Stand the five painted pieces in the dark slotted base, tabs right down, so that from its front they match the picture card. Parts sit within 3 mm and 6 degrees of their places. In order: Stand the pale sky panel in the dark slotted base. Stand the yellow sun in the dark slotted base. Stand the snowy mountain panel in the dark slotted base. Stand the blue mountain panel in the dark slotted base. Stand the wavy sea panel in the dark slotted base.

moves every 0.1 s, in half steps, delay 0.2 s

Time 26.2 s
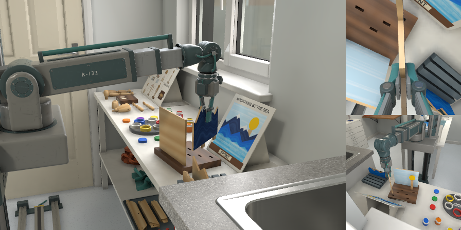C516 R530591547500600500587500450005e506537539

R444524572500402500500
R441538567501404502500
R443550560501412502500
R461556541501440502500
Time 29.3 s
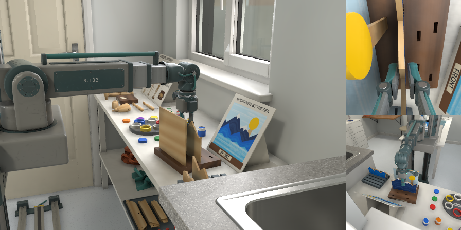C516 R514611568500600500588500548013e492554556

R500476500
R500448500
R500414500
R501394496
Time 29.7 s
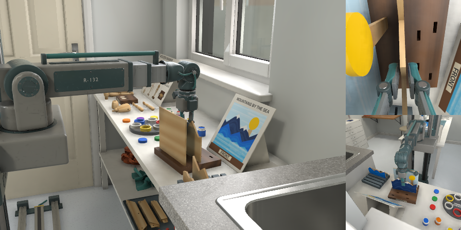C516 R514609568500600500588500548013e492553556

R503390481500502500500
R505398457500502500509
R511426425500506500500
R515456399500506500500
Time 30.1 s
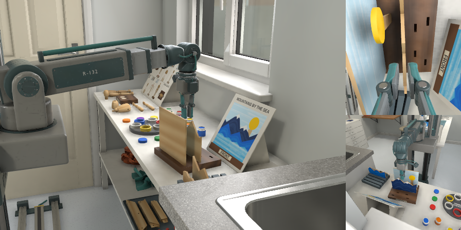C516 R514594568500600500588500548013e492539555

R519482381499508502500
R517498376499508502500
R519508373498508501500
R517514374499508498500
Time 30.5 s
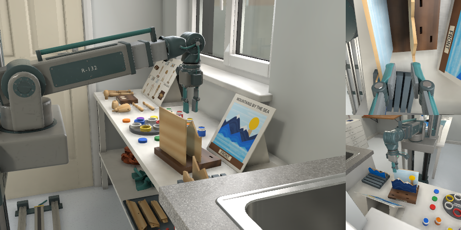C516 R516584549500600500590500544022e493531542

R517520376499508498500
R518524378500508500500
R518530380498508501500
R518536380498508501500
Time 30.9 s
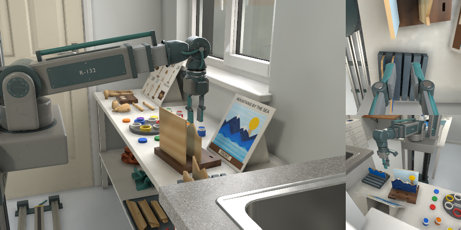C516 R520586527500600501592500540022e495533523

R519542381498508499500
R517548384498508499500
R517558390498508501500
R514566401498506501500
